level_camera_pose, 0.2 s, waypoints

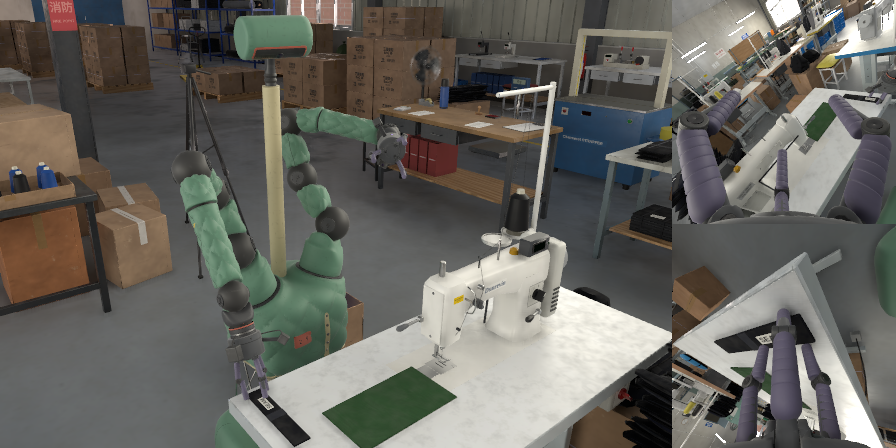R -192 893 1137, 25 91 -33, -55 41 73, 52. L 166 422 1558, -2 7 -100, -100 2 2, 102. Camera 913, 0 37 93, 100 0 0
R452723534525591467445541573052 L541606640498507400400502502102

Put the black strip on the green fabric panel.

R452723534525591467445541573037 L542606639
